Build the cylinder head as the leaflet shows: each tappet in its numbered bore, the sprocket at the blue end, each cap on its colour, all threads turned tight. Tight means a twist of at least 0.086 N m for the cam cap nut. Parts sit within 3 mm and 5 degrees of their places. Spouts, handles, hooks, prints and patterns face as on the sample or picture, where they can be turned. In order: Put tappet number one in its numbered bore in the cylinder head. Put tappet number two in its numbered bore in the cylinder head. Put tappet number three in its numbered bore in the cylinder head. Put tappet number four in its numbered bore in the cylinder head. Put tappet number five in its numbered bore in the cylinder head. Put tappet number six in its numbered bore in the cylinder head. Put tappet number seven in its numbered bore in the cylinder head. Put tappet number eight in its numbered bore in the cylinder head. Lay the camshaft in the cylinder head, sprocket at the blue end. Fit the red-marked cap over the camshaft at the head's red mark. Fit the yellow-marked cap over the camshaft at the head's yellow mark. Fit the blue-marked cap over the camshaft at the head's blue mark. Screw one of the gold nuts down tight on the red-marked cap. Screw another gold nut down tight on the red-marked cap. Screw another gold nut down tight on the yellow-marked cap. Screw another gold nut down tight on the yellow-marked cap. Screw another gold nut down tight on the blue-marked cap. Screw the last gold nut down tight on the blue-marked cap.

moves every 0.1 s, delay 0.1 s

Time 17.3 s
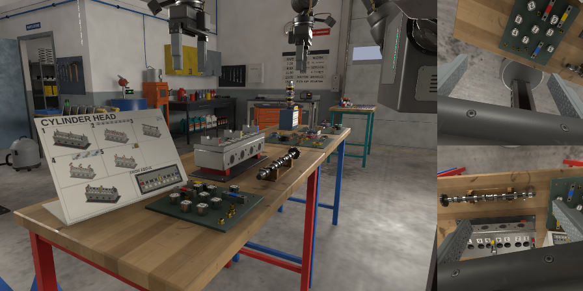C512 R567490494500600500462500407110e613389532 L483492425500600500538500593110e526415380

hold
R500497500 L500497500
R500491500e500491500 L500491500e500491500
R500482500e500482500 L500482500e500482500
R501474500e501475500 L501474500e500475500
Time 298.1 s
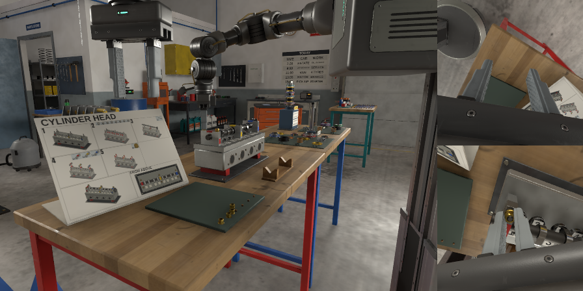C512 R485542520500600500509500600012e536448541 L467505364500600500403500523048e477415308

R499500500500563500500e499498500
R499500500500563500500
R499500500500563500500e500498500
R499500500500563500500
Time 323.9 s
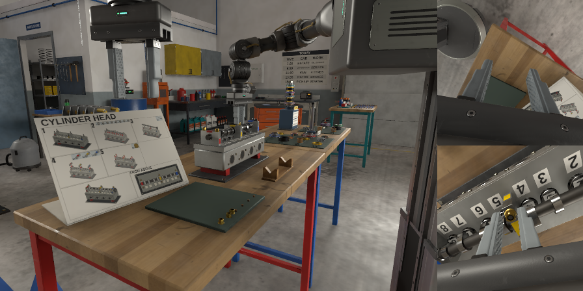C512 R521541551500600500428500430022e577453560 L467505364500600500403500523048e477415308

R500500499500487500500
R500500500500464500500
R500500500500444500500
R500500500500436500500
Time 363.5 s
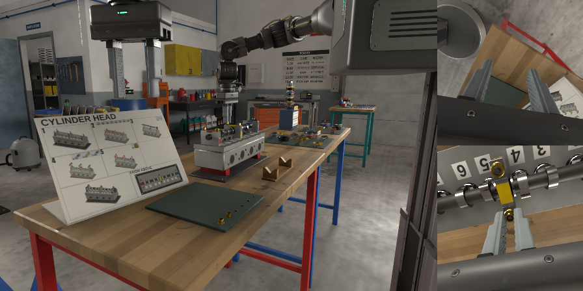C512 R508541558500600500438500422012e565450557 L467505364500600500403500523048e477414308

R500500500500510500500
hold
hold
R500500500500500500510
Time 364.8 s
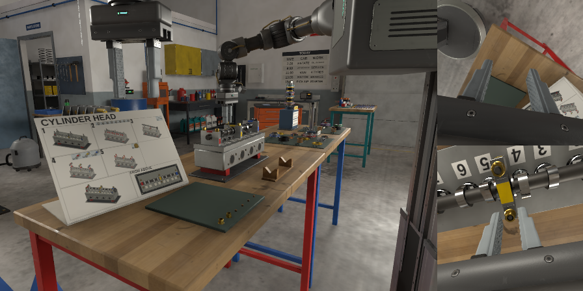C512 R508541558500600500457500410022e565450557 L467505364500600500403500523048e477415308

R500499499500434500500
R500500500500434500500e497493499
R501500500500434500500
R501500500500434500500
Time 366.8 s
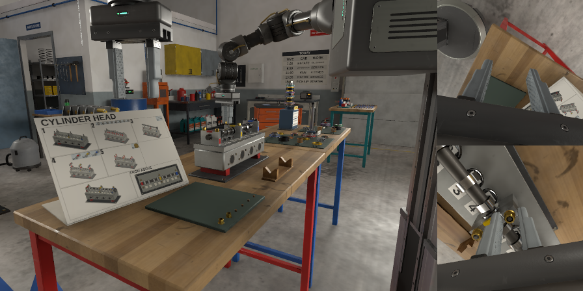C512 R509542558500600500429500571022e563443556 L467505364500600500403500523048e477415308

hold
R499499500500496500500
hold
R500500500
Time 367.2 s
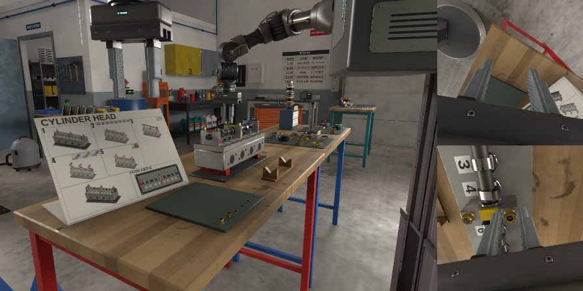C512 R509541558500600500408500540022e562442556 L467505364500600500403500523048e478415308

R501500500500501500478
hold
hold
R500500499
hold
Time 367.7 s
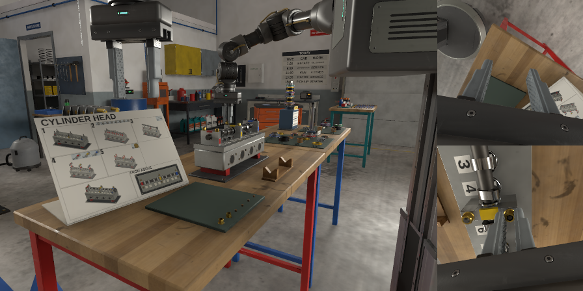C512 R509541558500600500409500540012e562442556 L467505364500600500403500523048e478415308

hold
R500500499500513500500
R500500499500536500500
R500500500500556500500
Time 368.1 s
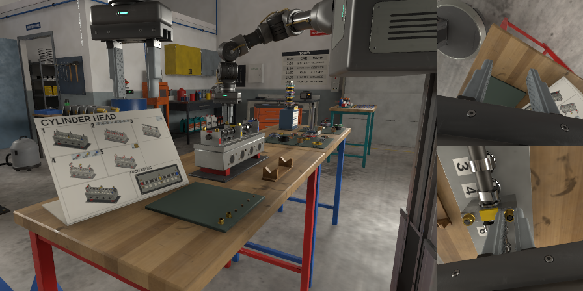C512 R509541558500600500413500549012e562442556 L467505364500600500403500523048e477415308

R499500500500565500500
R499500500500566500500
R499500500500566500500
R499500500500567501500
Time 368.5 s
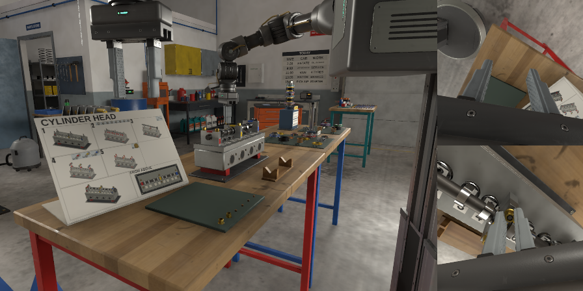C512 R509541558501600500478500598012e563446556 L467505364500600500403500523048e478415308

R499500500500566501500e504505502
R499500501500567500500
R499500501500567500500
R499500501500567500500
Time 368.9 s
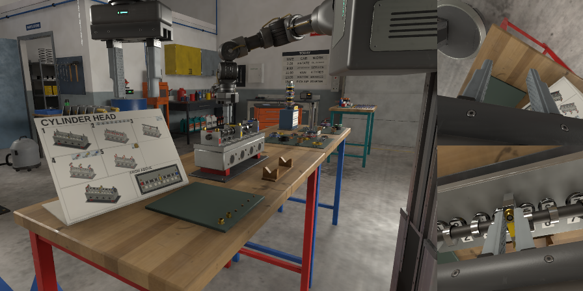C512 R509541558500600499561500580012e564448557 L467505364500600500403500523048e477415308

R499500501500567500500
R499500501500566500500e499500501
R499500501501567500500
R500500502501566500500e499500501
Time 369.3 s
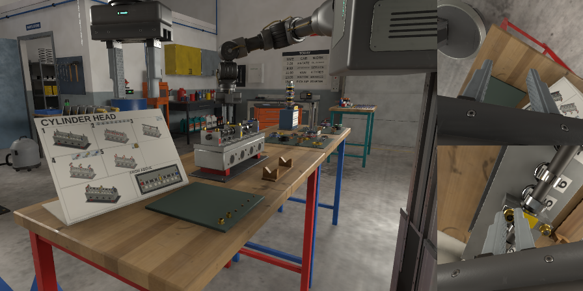C512 R509541558500600499600500505012e565451557 L467505364500600500403500523048e477415308

R500500502500566500500e500498501
R500500501500567500500
R500500501500567500500e500500500
R500500501500566500500e499498500
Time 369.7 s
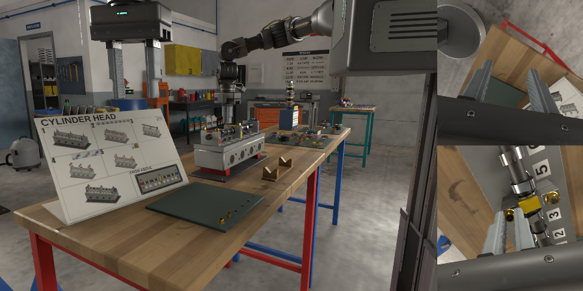C512 R508541558500600500567500426012e565450557 L467505364500600500403500523048e477415308

R501500501500567500500
R501500501500566500500
R501500501500567500500e500501501
R501500500499566500500e499498501
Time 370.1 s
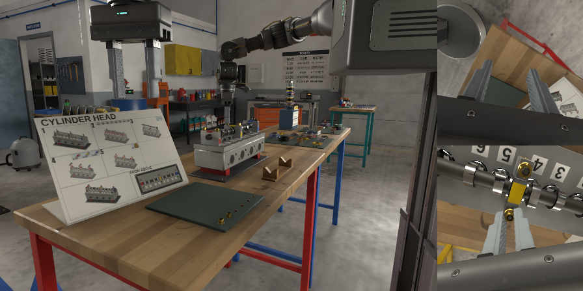C512 R508542558500600500487500401012e565451557 L467505364500600500403500523048e477415308

R501500500499566500500
R501500500500554500500
R501500500500530500500
R501500500500510500500
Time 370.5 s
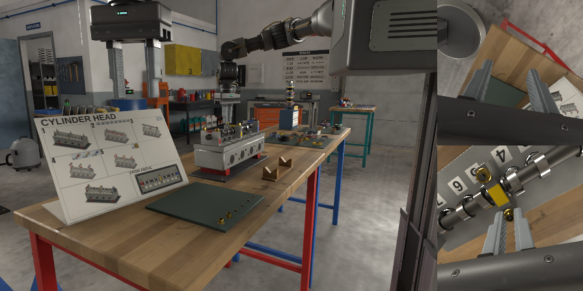C512 R508542558500600500421500439012e565452557 L467505364500600500403500523048e477415308

hold
hold
R501500500500500500510
hold
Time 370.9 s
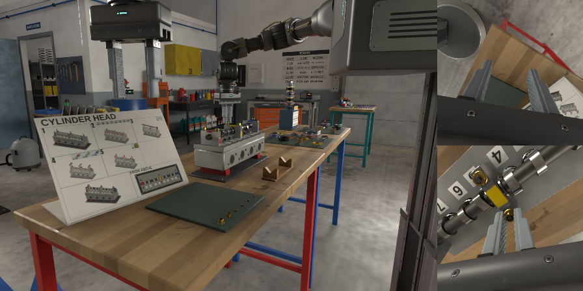C512 R508542558500600500419500442012e565452557 L467505364500600500403500523048e477415308

hold
hold
R499500499500496500500
R499500499500476500500
R500500500500453500500e498493500
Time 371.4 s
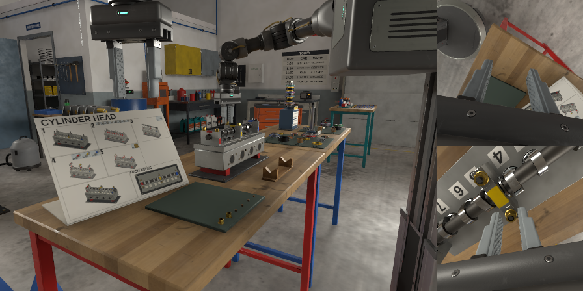C512 R509542558500600500420500441022e566452557 L467505364500600500403500523048e477415308

R500500500500438500500
R500499500500434500500
R500499499500433500500
R500500500500434500500e497491499
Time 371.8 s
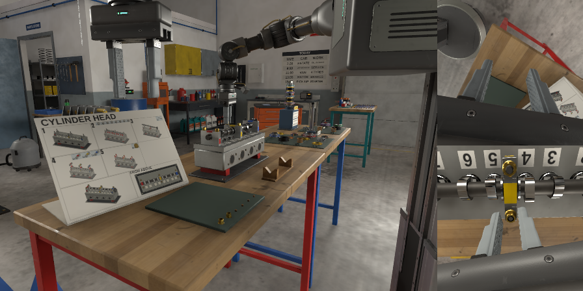C512 R509542558500600500477500403022e565450557 L467505364500600500403500523048e477415308

R500500500500433500500
R500500500501434500500
R500500499501434500500
R500500500500433500500e497490499
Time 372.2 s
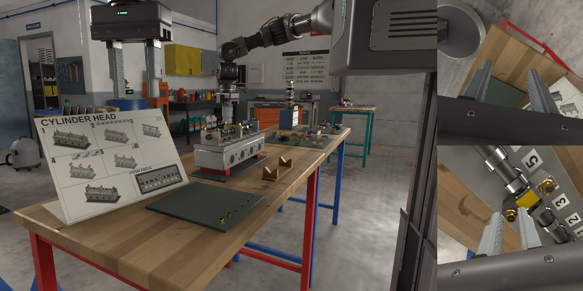C512 R509542558500600500560500420022e564447557 L467505364500600500403500523048e477415308

R500499500500434500500
R500499500500433500500
R500500499500434500500e501498501
R500500500500433500500
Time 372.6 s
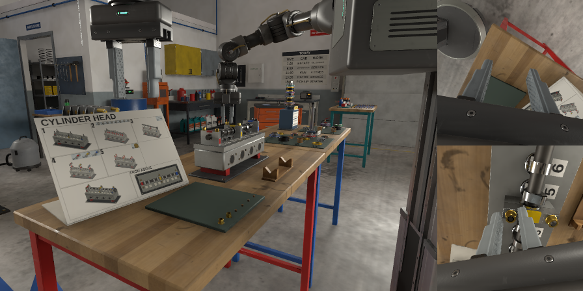C512 R508542558500600500600500494022e563444556 L467505364500600500403500523048e477415308

R501500501500435500500e502501501
R500500500500434500500
R500500500500434500500
R499499500500434501500e502500501
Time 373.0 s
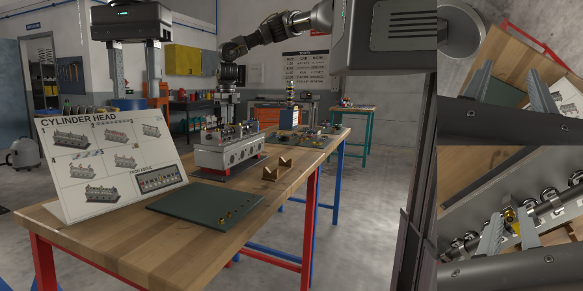C512 R509542558500600500569500573022e563444556 L467505364500600500403500523048e477415308

R500499500500434501500
R501500500500433500500e503503502
R500500500501434500500
R500500500501434500500
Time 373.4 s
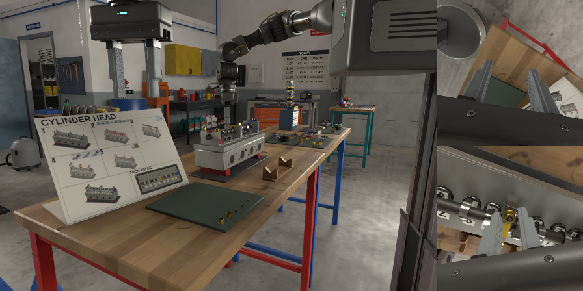C512 R508542558500600500488500599022e563443556 L467505364500600500403500523048e477415308

R500500500500434500500e500500500
R500499500500438500500
R501500500500458500500
hold
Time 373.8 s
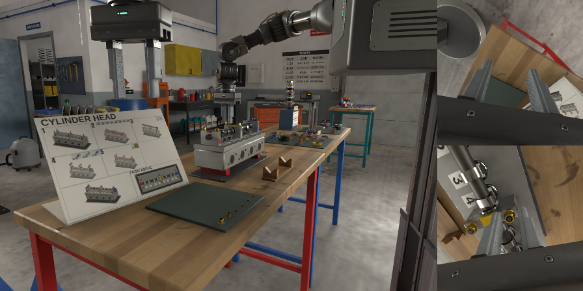C512 R508542558500600500417500556022e563443556 L467505364500600500403500523048e477415308

R500500500500496500500
hold
R500500499
R500500499500500500478
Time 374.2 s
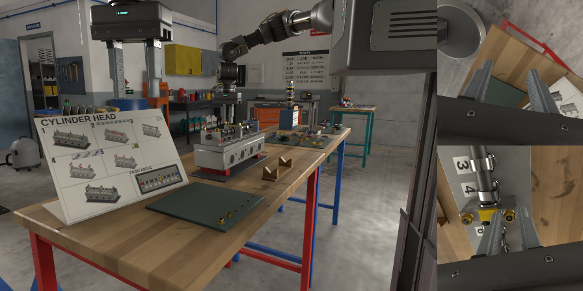C512 R508542558500600500409500541022e562443556 L467505364500600500403500523048e477415308

hold
hold
hold
hold
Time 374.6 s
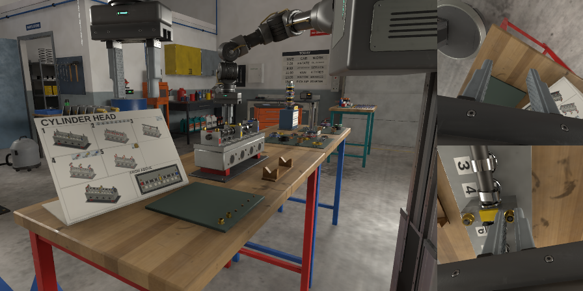C512 R509542558500600500409500541012e562443556 L467505364500600500403500523048e477415308

hold
R500500501500513500500
R500500501500536500500
R500500501500557500500
R500500501500566500500
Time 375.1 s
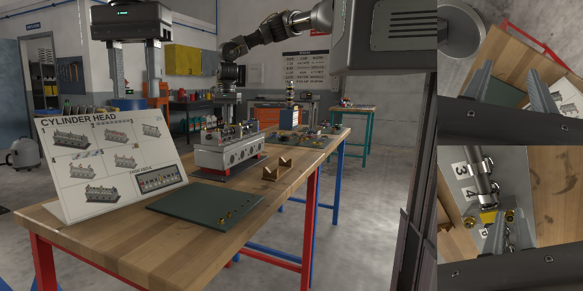C512 R509542558500600500417500556012e563444556 L467505364500600500403500523048e477415308

R500500500500567500500
R500500500500566500500
R500500500500566500500e502506500
R500500500500566500500
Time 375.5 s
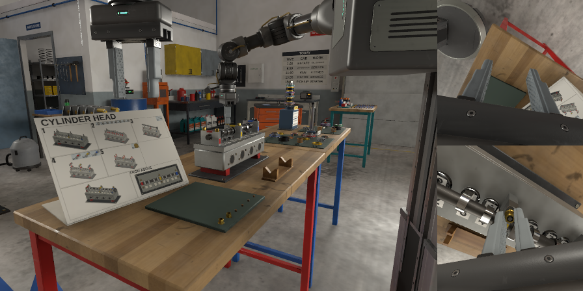C512 R509542558500600500490500599012e564447557 L467505364500600500403500523048e477415308

R500500500500566500500
R500500500500566500500
R500500500500567500500e501504500
R500500500500566500500
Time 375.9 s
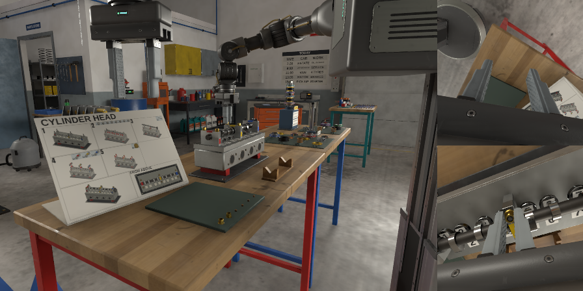C512 R509542558500600500570500572012e565450557 L467505364500600500403500523048e477415308

R500500500500567500500e499497500
R500500500500567500500
R500500500500566500500
R500500500500566500500e500499500
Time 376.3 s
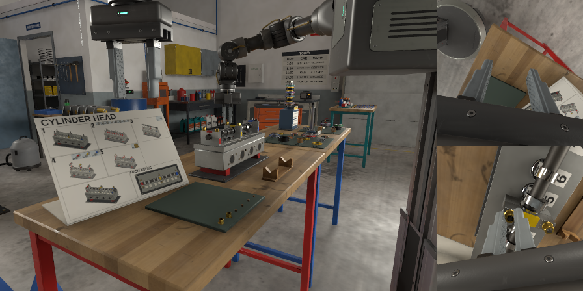C512 R509542558500600500600500493012e565450557 L467505364500600500403500523048e477415308

R500500501500565500500
R500500500500566500500e499498500
R500500500500567500500e499500501
R500500500500567500500
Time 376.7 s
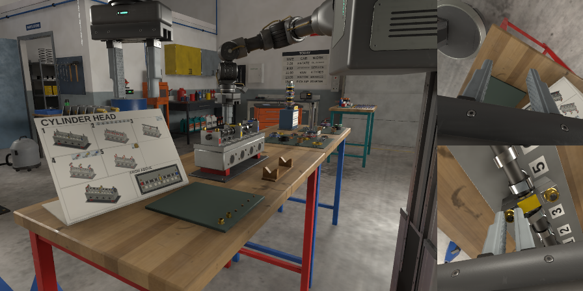C512 R509542558500600500559500419012e565451557 L467505364500600500403500523048e477415308

R500500500500566500500e500499500
R500500501500566500500
R500500501500566500500e500500500
R500500501500567500500
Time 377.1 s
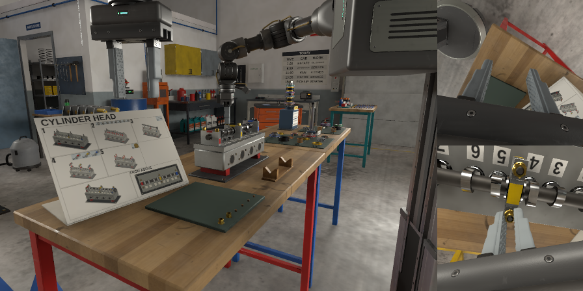C512 R509542558500600500476500403012e565451557 L467505364500600500403500523048e477415308

R500500501500554500500
R500500501500530500500
R500500501500510500500
hold
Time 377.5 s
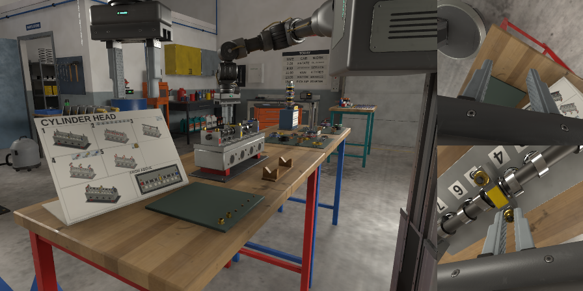C512 R509542558500600500419500441012e565452557 L467505364500600500403500523048e477415308

hold
R500500501500499500510
hold
hold
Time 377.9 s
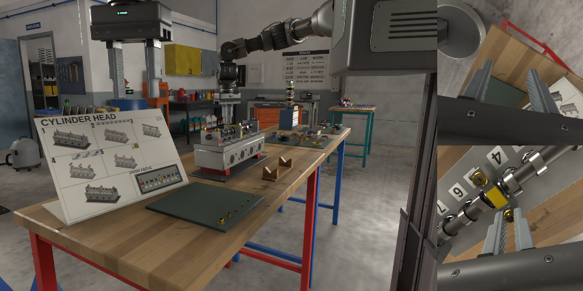C512 R509542558500600500418500442012e565452557 L467505364500600500403500523048e477415308

hold
R500500499500496500500
R500500499500476500500
R500500499500453500500e498493499
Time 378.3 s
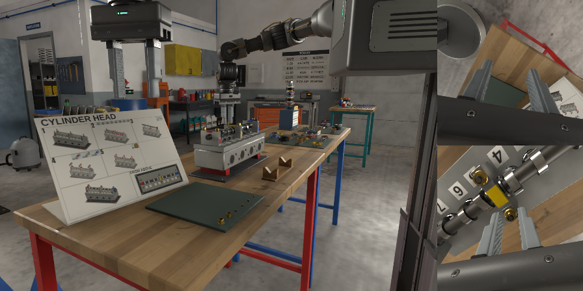C512 R509542558500600500419500441022e565452557 L467505364500600500403500523048e477415308

R500500500500438500500
R500499500500434501500
R501500500500434500500
R500499500500434500500e498493500
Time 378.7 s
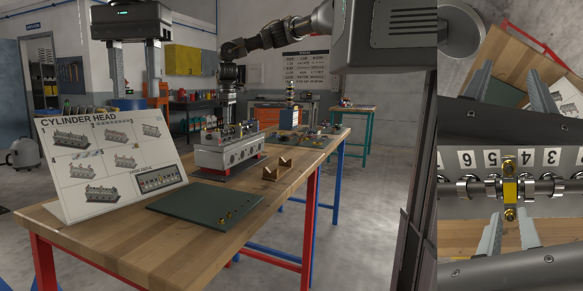C512 R508542558500600500477500403022e564450557 L467505364500600500403500523048e477414308

R499499500500434500500
R500500500500433500500
R500500500500433500500e498491500
R500500500500434500500
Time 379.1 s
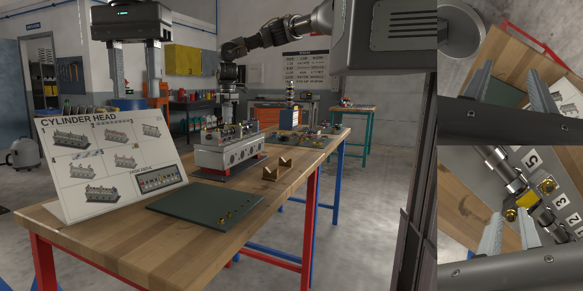C512 R508542558500600500560500420022e564448557 L467505364500600500403500523048e477415308

R500500500500434500500
R500500499500433501500e497491498
R500500499500433501500
R501499500500433500500e500497500
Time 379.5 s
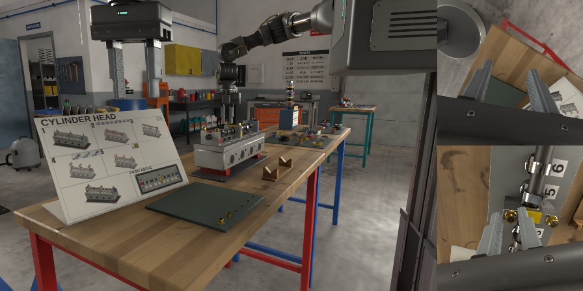C512 R508542558500600500600500493022e562445556 L467505364500600500403500523048e477415308

R501499500501434500500
R501500500500434500500e503503502
R500500500500434500500
R500500501500433500500e500501500
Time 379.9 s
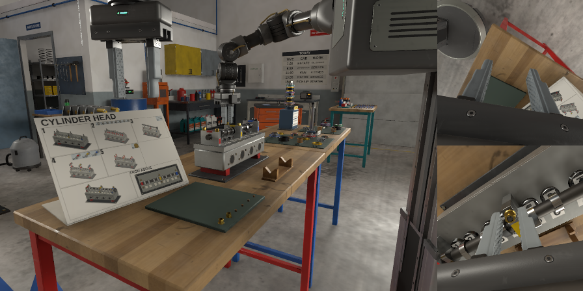C512 R509542558500600500569500572022e562444556 L467505364500600500403500523048e477415308

R499500500500433500500
R500500500500434500500e500500500
R500499499500434500500e500501500
R501500500500433500500
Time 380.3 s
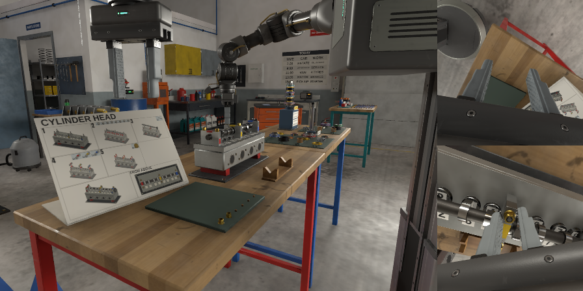C512 R508542558500600500489500599022e562443556 L467505364500600500403500523048e477415308

R501500500500433500500e502503501
R500500500500437500500
R500500500500458500500
hold
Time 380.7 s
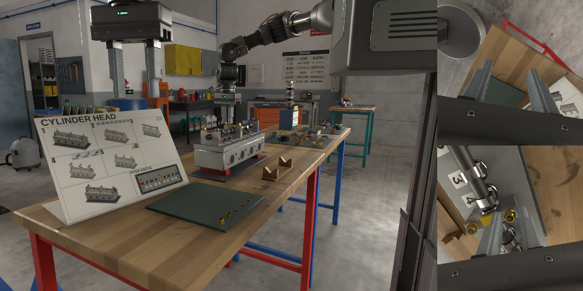C512 R509542558500600500417500556022e563444556 L467505364500600500403500523048e477415308

hold
R500499500500500500500
hold
hold
R500500500500500500478
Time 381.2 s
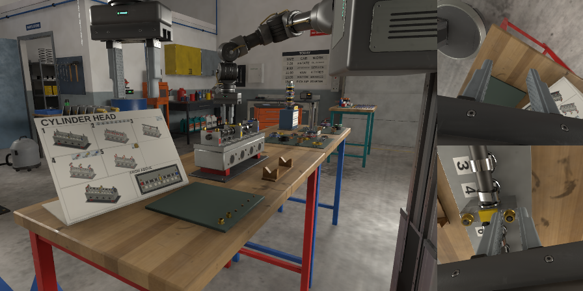C512 R509542558500600500409500541022e562444556 L467505364500600500403500523048e477415308

hold
hold
hold
hold
hold
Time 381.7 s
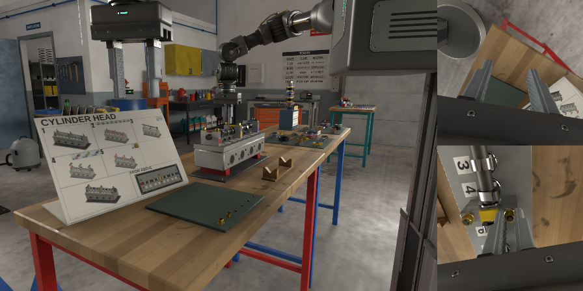C512 R509542558500600500409500541012e562444556 L467505364500600500403500523048e477415308

R500500500500513500500
R500500500500535500500
R500500500500554500500
R500500500500561500500
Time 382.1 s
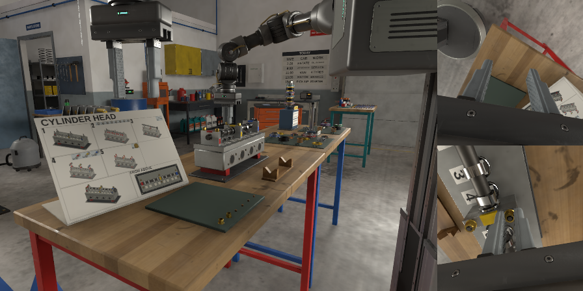C512 R509542558500600500424500565012e563445556 L467505364500600500403500523048e477415308

R500500500500563501500
R499500500500563501500e502505501 Le500499500
R499500500500564500500
R499500500500564500500
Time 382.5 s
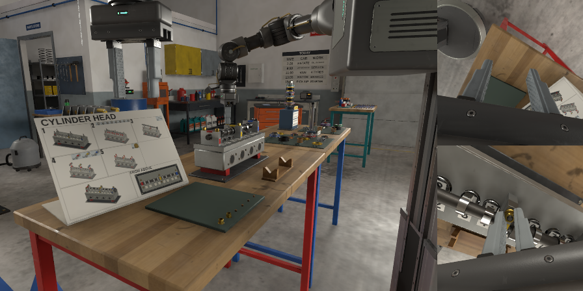C512 R509542558500600500495500600012e564448557 L467505364500600500403500523048e477415308

R499500501500564500500
R499500501500564500500
R499500501500563500500
R499500501500563500500e501503500
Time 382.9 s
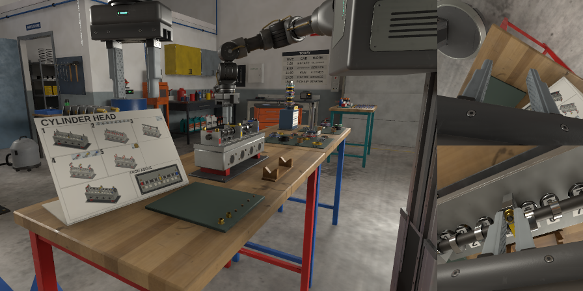C512 R509542558500600500571500570012e565450557 L467505364500600500403500523048e477414308

R500500501500564500500e500496500
R500500501500563500500
R500500501501563500500
R500500501500563500500e500500501
